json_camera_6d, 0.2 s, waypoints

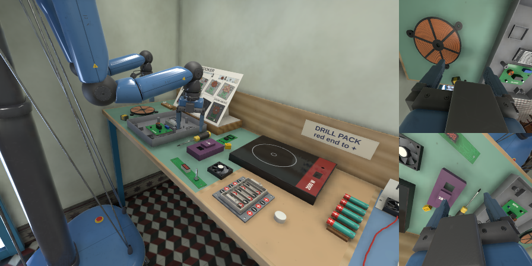R -41 -27 810, -8 90 44, -99 -11 5, 84. L -312 -215 1154, -8 90 43, 65 37 -66, 94. Base. Camera 1295, 7 -90 -43
{"right": {"position": [-0.041, -0.027, 0.810], "rotation": [-0.095, 0.432, -0.897, -0.992, -0.112, 0.051], "gripper": 0.084}, "left": {"position": [-0.312, -0.215, 1.154], "rotation": [0.755, -0.228, 0.614, 0.651, 0.369, -0.663], "gripper": 0.094}, "base": [0.000, 0.000, 0.000]}

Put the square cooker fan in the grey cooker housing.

{"right": {"position": [0.001, -0.005, 0.772], "rotation": [-0.274, 0.398, -0.876, -0.959, -0.186, 0.216], "gripper": 0.084}, "left": {"position": [-0.312, -0.215, 1.154], "rotation": [0.755, -0.228, 0.614, 0.651, 0.370, -0.663], "gripper": 0.094}, "base": [0.000, 0.000, 0.000]}
